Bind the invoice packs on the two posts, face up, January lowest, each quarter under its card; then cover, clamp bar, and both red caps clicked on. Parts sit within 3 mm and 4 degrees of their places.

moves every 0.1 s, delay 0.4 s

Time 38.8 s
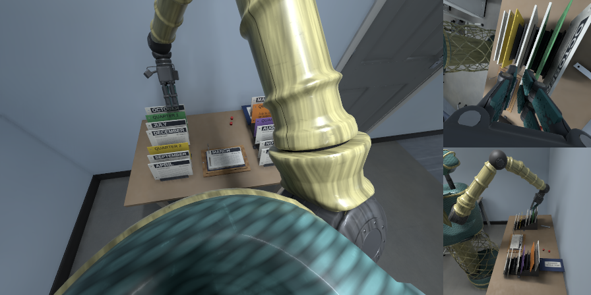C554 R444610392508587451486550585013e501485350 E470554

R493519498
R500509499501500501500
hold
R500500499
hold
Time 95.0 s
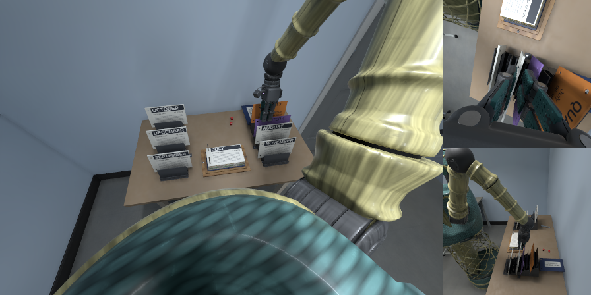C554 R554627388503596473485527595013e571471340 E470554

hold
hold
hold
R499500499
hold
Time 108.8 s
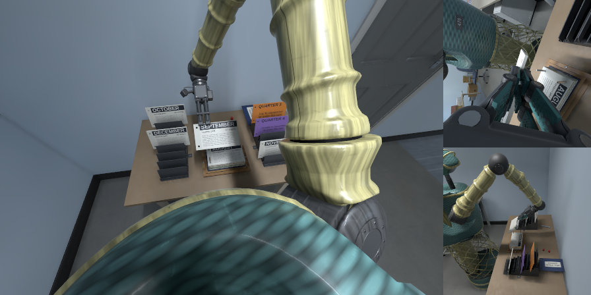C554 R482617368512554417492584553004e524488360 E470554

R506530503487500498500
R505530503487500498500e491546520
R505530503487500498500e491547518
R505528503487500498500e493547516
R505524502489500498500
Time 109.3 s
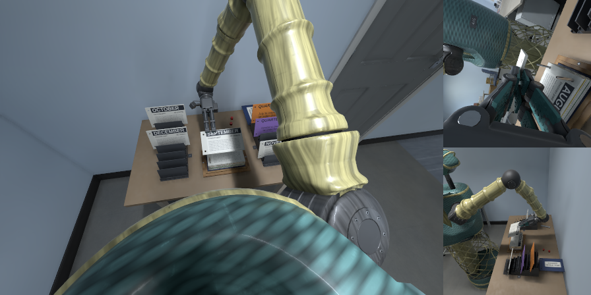C554 R487632371514530406496595529004e522511376 E470554

R504519502492500498500
R501510501
R500503499499500500500
hold
hold
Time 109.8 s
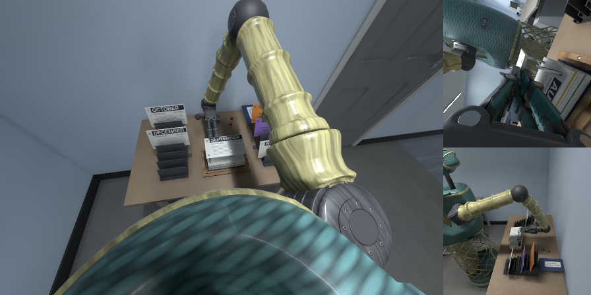C554 R490647372515507401499600507004e518536385 E470554

hold
hold
R499499499
hold
hold
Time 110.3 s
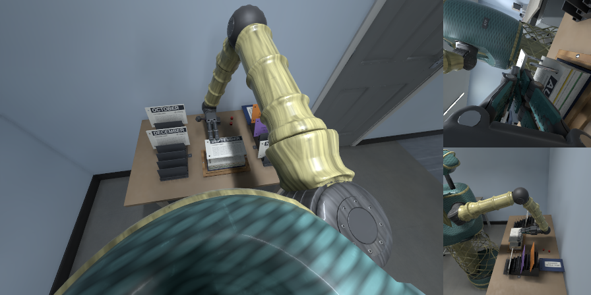C554 R490649373515505401499600505004e518540386 E470554

hold
R500501500
R500505500500501499500
R500509499
R500513499
R500515499
R500516500501500500500
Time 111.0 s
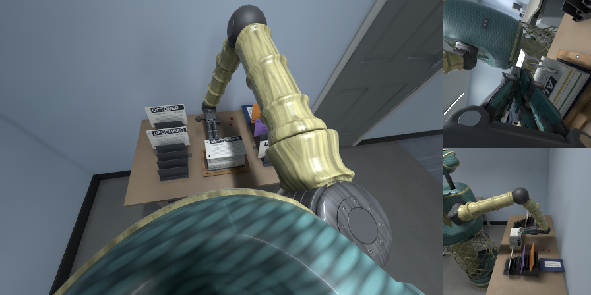C554 R490649373515505401499600505004e518540386 E470554

R500515500
R500512499501500500500
R500506499501500500500
hold
hold
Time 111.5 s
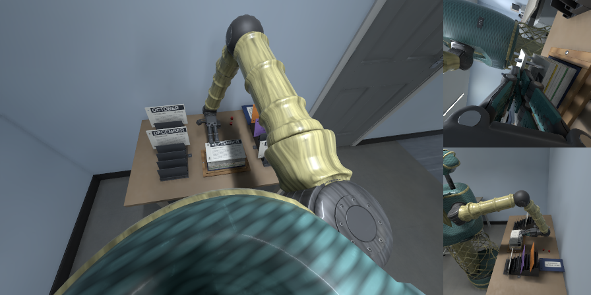C554 R490656372514505401500600505004e517546387 E470554

hold
R500500500500500500510
R500500500500500500507
hold
hold
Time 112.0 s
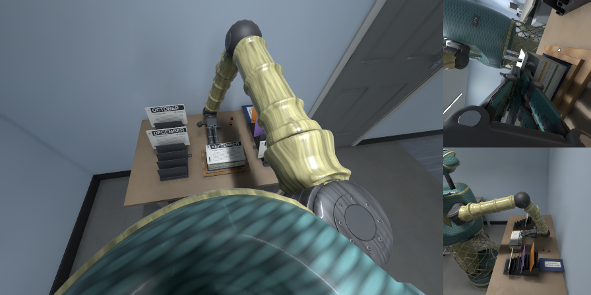C554 R490660372514506401500600507004e517548388 E470554

R500499501
R507499510
R515497520501500500500
R519487524506500501500e512483499
R521476522511500502500e515464495
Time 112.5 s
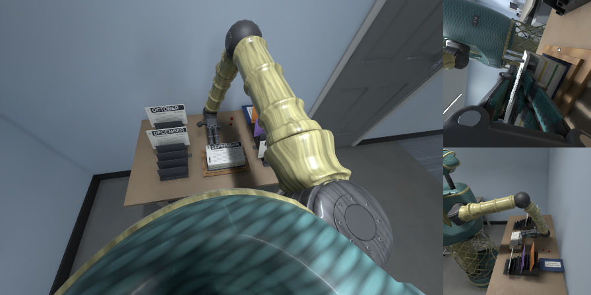C554 R490660373514507401500600507013e517548388 E470554

R520466518515500502500
R519463515517499503500
R519462515518499503500
R519462516518499502500
R519463516518499502500
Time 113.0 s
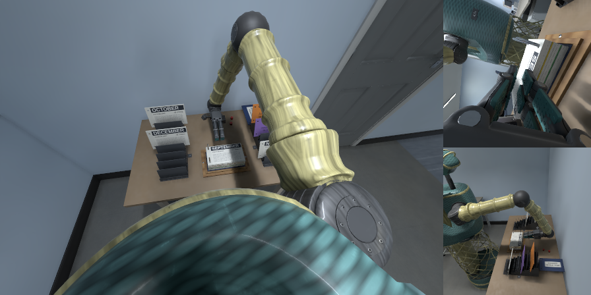C554 R497656381514513402499599513013e522541387 E470554

R520464516518499503500
R522467516518500503500e522453473
R524471517518500503500
R526474518518499502500
R528477518518499502500
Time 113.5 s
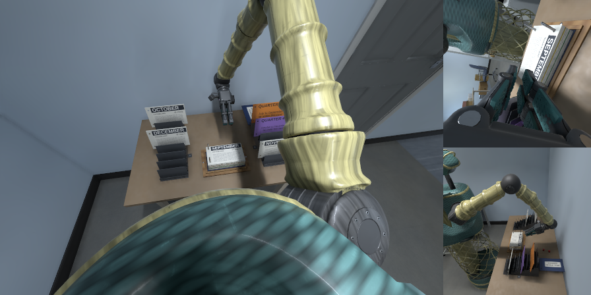C554 R509634391513547413494588547013e536511377 E470554

R530481518518499503500
R533484518518499503500
R535488519518500502500
R536491519518500502500
R538495519518499502500
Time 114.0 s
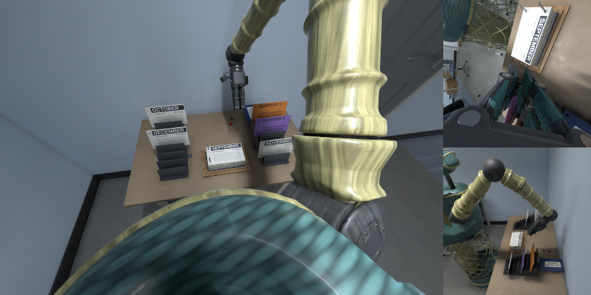C554 R523619401510575434489566574013e550488362 E470554

R537500518517499502500
R528508512513500502500
R517513505508500501500
R507510501
hold
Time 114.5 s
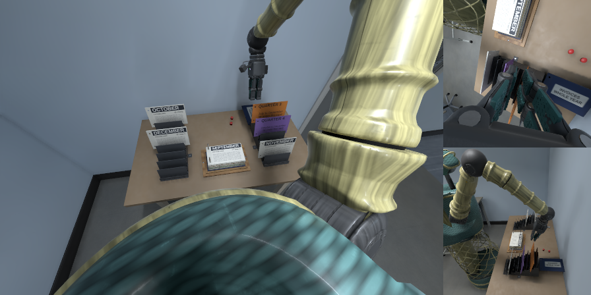C554 R540613410506591460486540590013e566477349 E470554

hold
hold
R500508497
R500517496
R500518496
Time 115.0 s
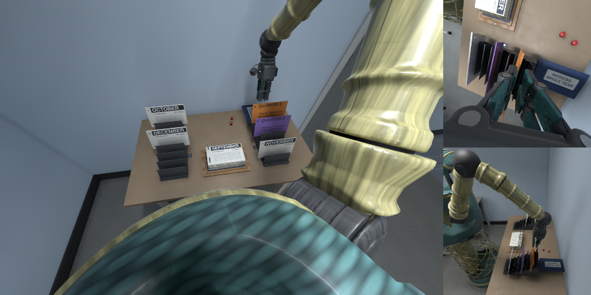C554 R551617414503597476485525596013e572476346 E470554

R500514496501500500500
R500508496
hold
hold
R500499500500500500487
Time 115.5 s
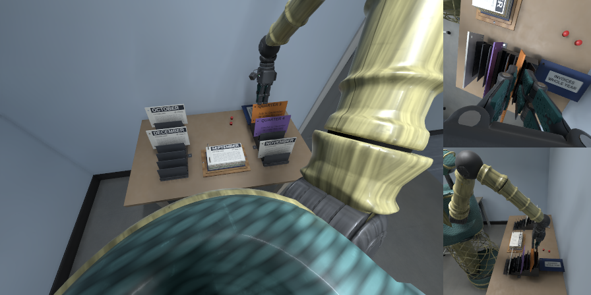C554 R552623413504597475485525596013e572478349 E470554

hold
hold
hold
hold
hold
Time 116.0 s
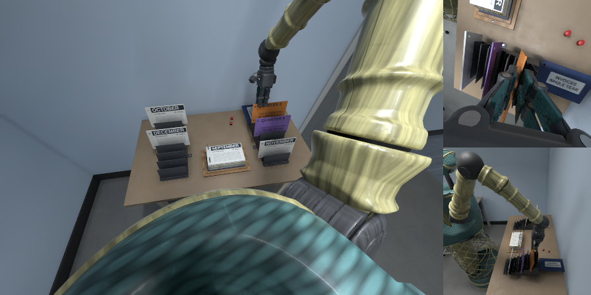C554 R552625412504597476485524596013e572478349 E470554

R498485503
R495469507
R491456509
R486451509500499500500
R480452505497500499500e486485486
R475460499493500499500e481490493
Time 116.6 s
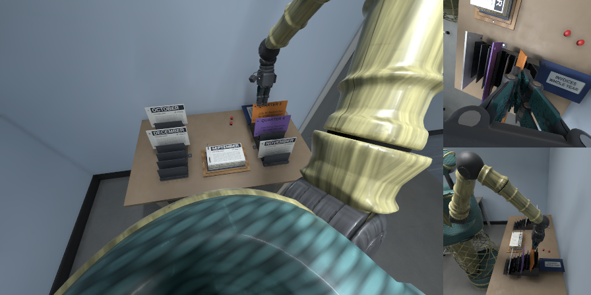C554 R552623413504597476485524596002e572477348 E470554

R470482488488500498500e478500507
R467504477483500497500e475510519
R467517473481500497500e473517525
R467519472480500497500
R467518470480500497500
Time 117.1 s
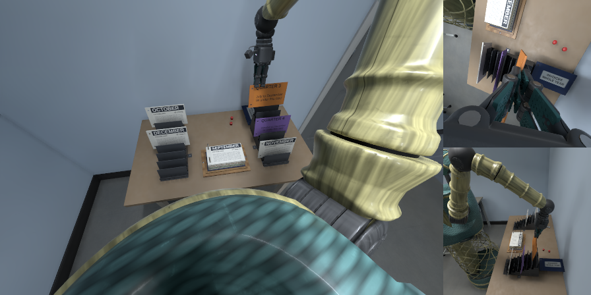C554 R543599416504596472485528595002e567470341 E470554

R467518470481501497500
R467519471481501497500
R468520472480500498500
R470522473481500498500
R473524475482501497500
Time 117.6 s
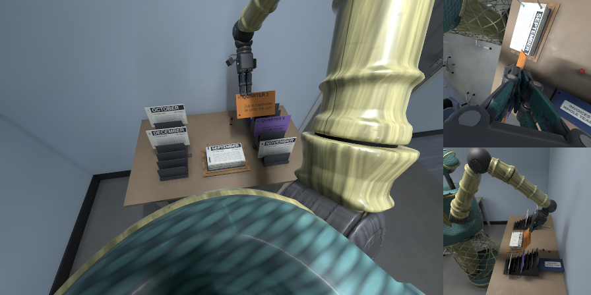C554 R525605402510581442487559580002e553477352 E470554

R475526478483501497500
R477529481484501498500
R481531483485501498500e477540524
R483532485485501498500
R483532486486500498500
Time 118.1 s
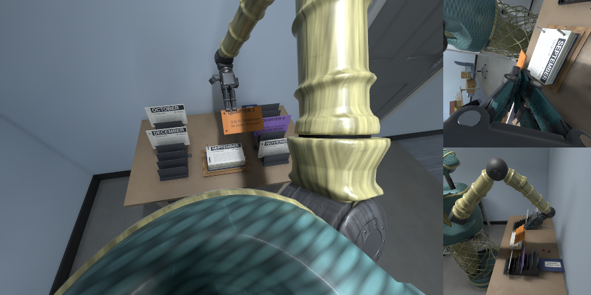C554 R509616388513556418492583555002e539493366 E470554

R484532487486500498500
R484532486486501498500
R484531486487501497500
R486526489489500498500
R490520491491500499500
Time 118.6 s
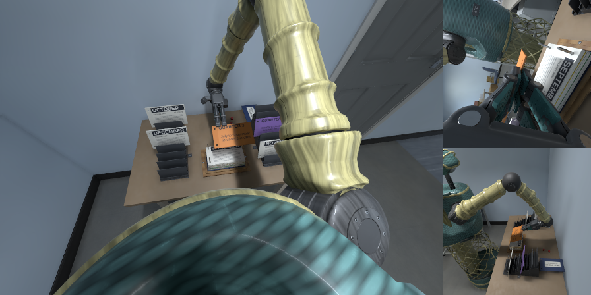C554 R498633379515529405496596529002e527515379 E470554

R494511494495501499500
hold
hold
hold
R500502500
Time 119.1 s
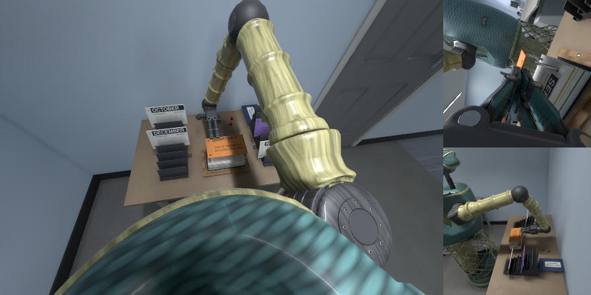C554 R490648373515506401499600506002e518538386 E470554

R500506501e495505500
R500510501
R500512500
R500513499
R500513499501500500500
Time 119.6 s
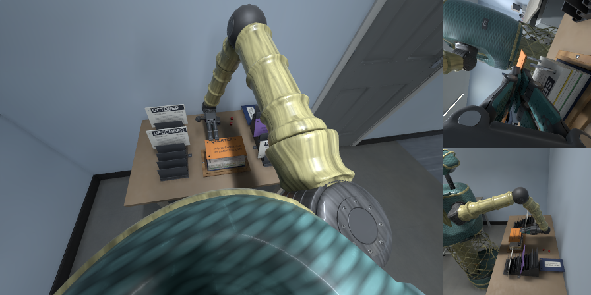C554 R490649372515505401500600505002e518540386 E470554

R500512500502500500500
R500509500
R500505499
hold
hold
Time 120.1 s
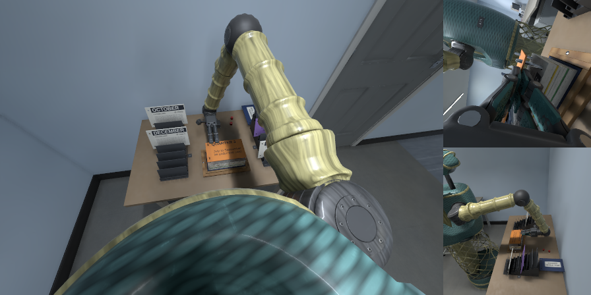C554 R490656373515505401500600505002e516545387 E470554

hold
R499499500500500500510
R499499500500500500507
hold
hold
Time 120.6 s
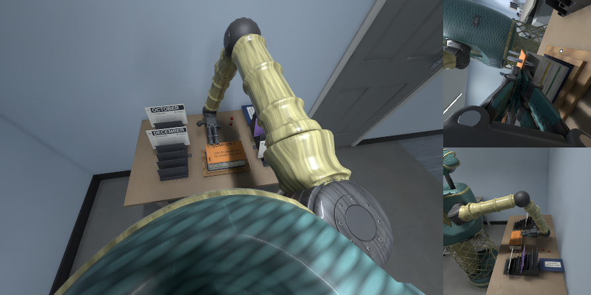C554 R490658373515507401500600507002e516547387 E470554

R504500505
R512499516
R512489521503500501500
R505474519508500502500
R496460514512499502500e504451488
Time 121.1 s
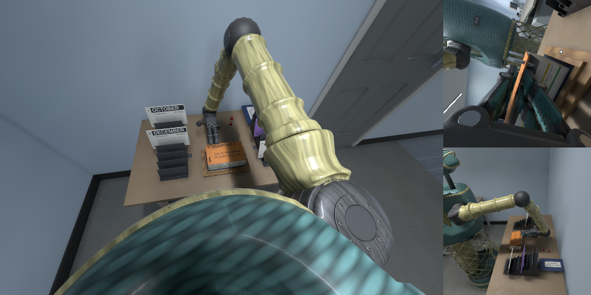C554 R490658373515507401500600507013e516547387 E470554

R490452509515499502500e502440482
R486449507516500502500e504437478
R486450508516500502500e505441476
R483452509516500503500e503445473
R477454509517500503500
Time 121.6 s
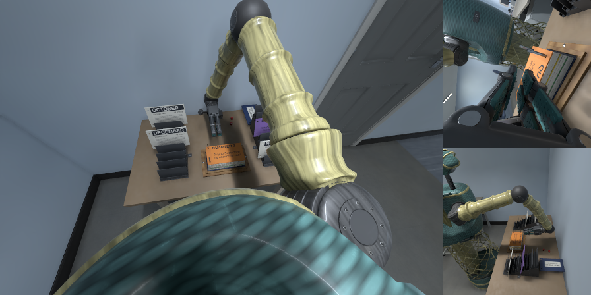C554 R492646382515520403497598520013e520536385 E470554

R471458510518499503500
R466463511518499503500
R461471512518500502500
R456477513518500503500
R452484512517500503500
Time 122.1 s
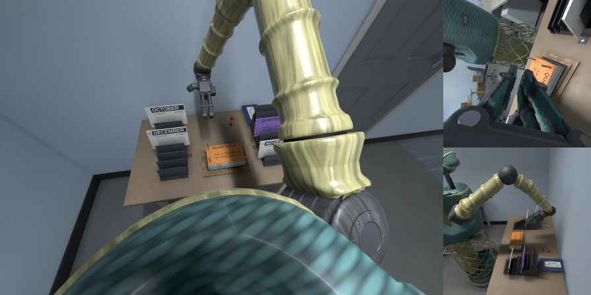C554 R482619387513551415492586550013e522504371 E470554

R450490512517500503500e471488480
R449495513517501503500e468492481
R447498513516501503500e468496483
R447499512516500503500e468499483
R448500513516500503500e467501483
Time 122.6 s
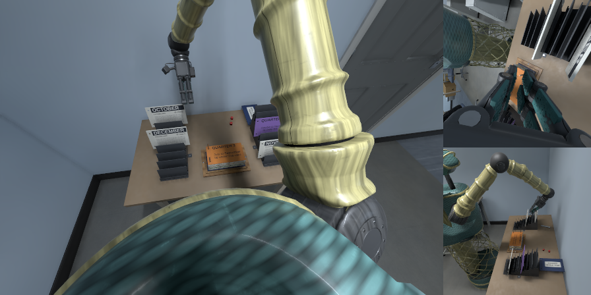C554 R459606394510577436488564576013e513488357 E470554

R450503512515500503500
R452509509515500503500
R462515505512500502500
R479520500507500501500
R493518498503500501500
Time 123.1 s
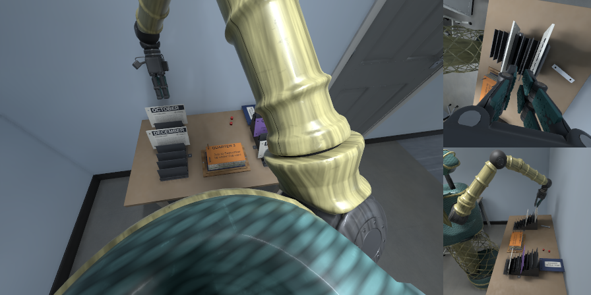C554 R430605402506592462486538591013e495487348 E470554

R500510499
hold
R500500499
hold
hold
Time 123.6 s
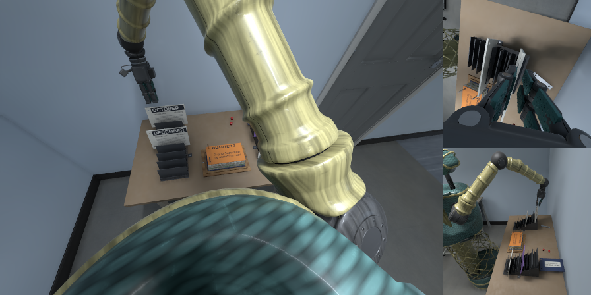C554 R417613403504597476485525596013e482490343 E470554

R501500500
R501500500
hold
hold
R501509498
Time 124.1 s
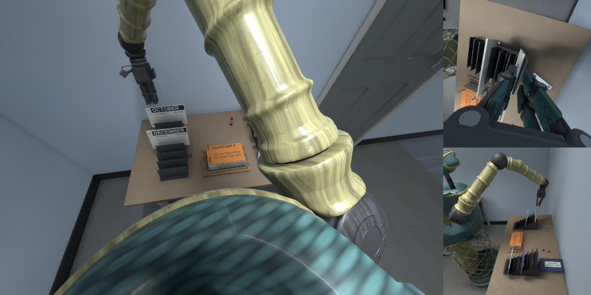C554 R417613403504597476485524596013e483490343 E470554

R501517495
R500518495
R500514496
R501508497
hold
R500500500
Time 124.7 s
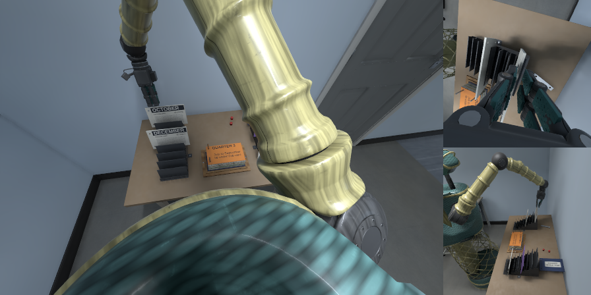C554 R417617402504597476485525596013e482492344 E470554

R500500500500500500487
hold
hold
hold
hold
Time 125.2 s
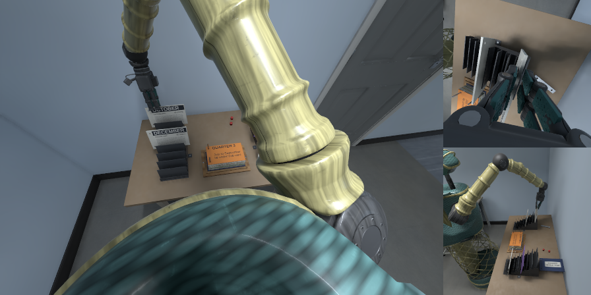C554 R417621401504597476485524596013e481493345 E470554

hold
R500486503
R502470507
R507458511e511483491
R513454513
R520455511498500500500
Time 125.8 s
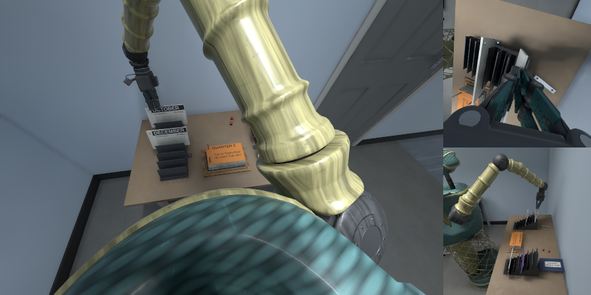C554 R417621401504597476485525596005e481493345 E470554

R528462507494500499500
R539480498488500498500
R547498490484500497500
R550507486482500496500
R550509485481500496500
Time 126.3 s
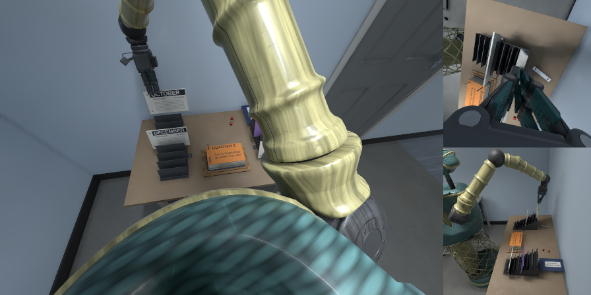C554 R423600407504597475485525596004e489484342 E470554

R550510484481500497500e526509520
R550510484481500497500
R549510484481500496500
R547512484481500496500
R541517483482500497500
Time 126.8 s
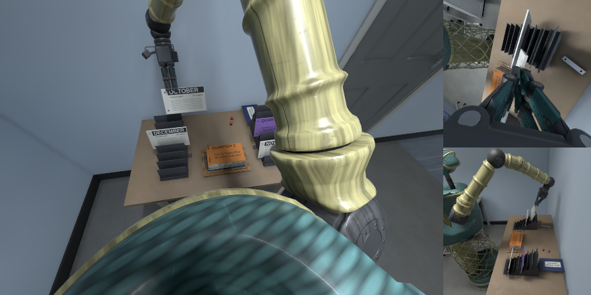C554 R447597402508586450487551585004e506483350 E470554

R534522483483499497500
R526527484484499497500
R520531484485500497500
R514534484486500497500e496532521
R510535485487500497500e492534520
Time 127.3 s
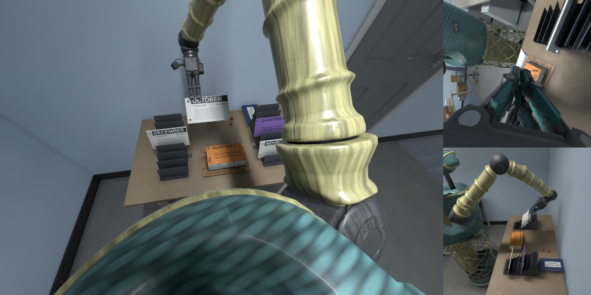C554 R473603393511564424491577563004e520490361 E470554

R508535485488500498500e493535520
R508534485488500498500
R508534485488500498500
R508534486488500498500
R508534486488500498500
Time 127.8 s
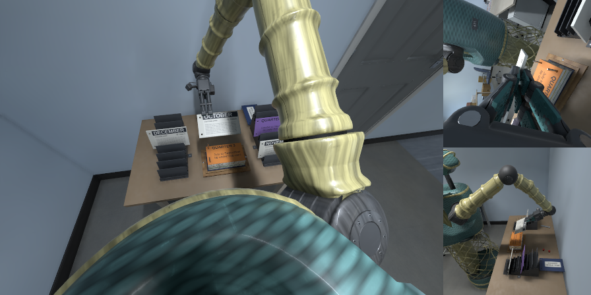C554 R483620384514540409495592539004e521506373 E470554

R507533486488501498500
R506528488490501498500
R506522490492500499500
R503512494496500499500e495515503
hold
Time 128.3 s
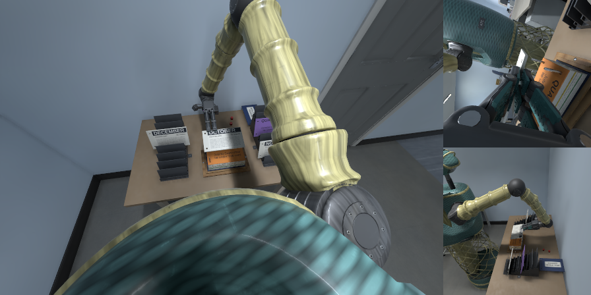C554 R488639377515517403498599517004e519527382 E470554

hold
R500499499
hold
hold
hold
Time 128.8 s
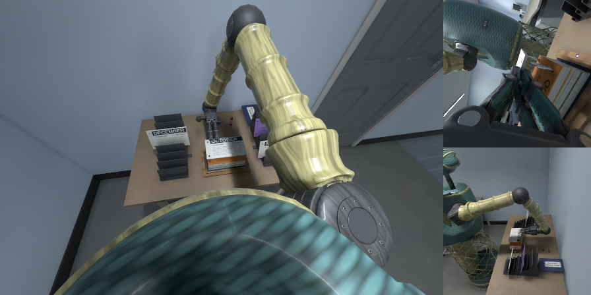C554 R490649372514505401500600505004e517540386 E470554

hold
hold
R499502500499499500500
R499505500
R500509500
R500512499
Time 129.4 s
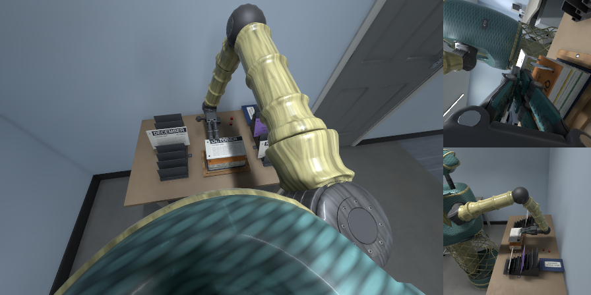C554 R490649373514505401500600505004e517539386 E470554

R500513499501500500500
R500512500502500500500
R500510500
R500508499501500500500
R499505499
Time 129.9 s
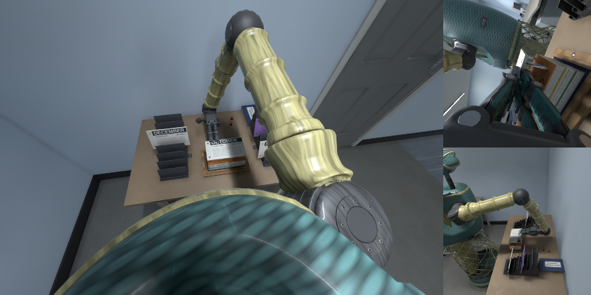C554 R490653373515504401500600504004e516543387 E470554

hold
hold
hold
R500499500
R500499500500500500510
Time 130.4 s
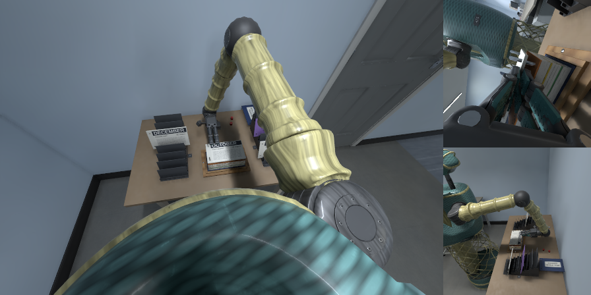C554 R490658372515506401499600506004e516547387 E470554

R500499500500500500507
hold
hold
R501500501
R507499510
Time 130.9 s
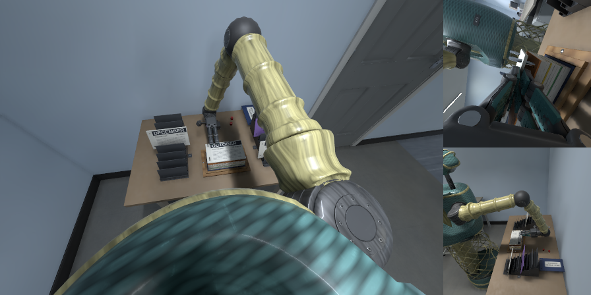C554 R490658373515507401499600507009e516547387 E470554

R515497519501500500500
R521491516506500501500
R524483508512500502500e516462494
R523477499515500503500e519449489
R522474495517499503500
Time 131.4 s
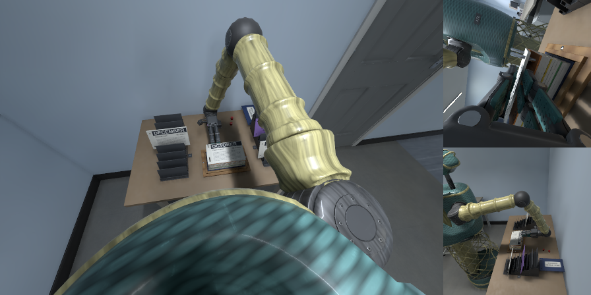C554 R492658376515507401499600507013e517547388 E470554

R522474494518499503500
R523475494519500502500
R523476493519500502500
R524476493519499503500
R526479494518499503500
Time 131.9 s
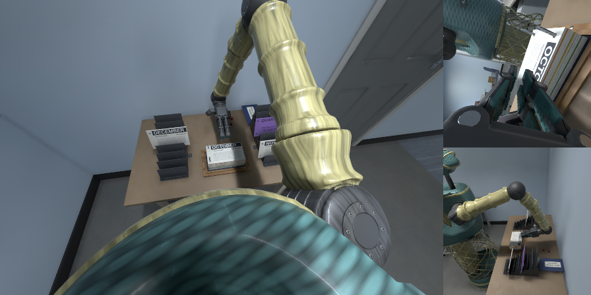C554 R505647378514532406495595531013e527527384 E470554

R528483495518500503500
R530487496518500502500e522458468
R532489496518499502500e521461467
R534491496518499502500e524465467
R537495496518499503500e525469467
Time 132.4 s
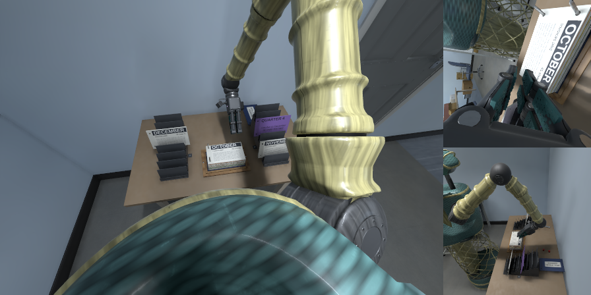C554 R519635374511563423490578562013e542497369 E470554

R540499497518499503500
R541502497518500502500
R541506497518500502500
R540510496517500502500
R530514496512500501500
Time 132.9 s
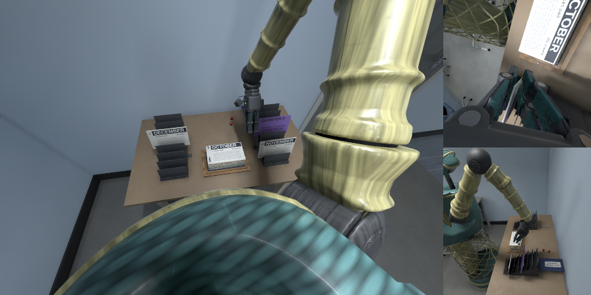C554 R538631372507586449486552584013e556477352 E470554

R517516496507499500500
R506511498
R502503499501500499500
hold
hold
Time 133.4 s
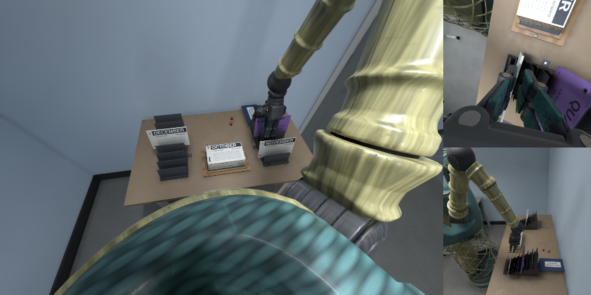C554 R556636371503596473485527595013e569470340 E470554

R499509497
R500517495
R500518496
R500514496
R500508497
